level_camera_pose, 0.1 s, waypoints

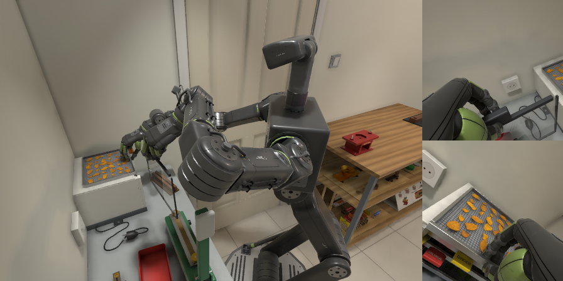R -372 597 862, -25 96 -10, -86 -26 -43, 0, tips 15 37 123, 24 52 125, 6 52 124, -10 41 63, -21 40 57. L -178 406 607, -22 96 19, 85 9 53, 7, tips 15 -37 123, 23 -59 125, 5 -58 125, -10 -43 56, -22 -42 51. Base. Camera 814, -1 51 86, 100 1 0
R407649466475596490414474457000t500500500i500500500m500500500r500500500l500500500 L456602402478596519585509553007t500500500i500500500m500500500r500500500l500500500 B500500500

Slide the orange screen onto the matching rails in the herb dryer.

R407648466472595488415470458000t508544472i494476487m498478486r500500498l501501499 L456601402478596519584509554000t501483494i499508497m500508496r500501500l501500501 B499500500
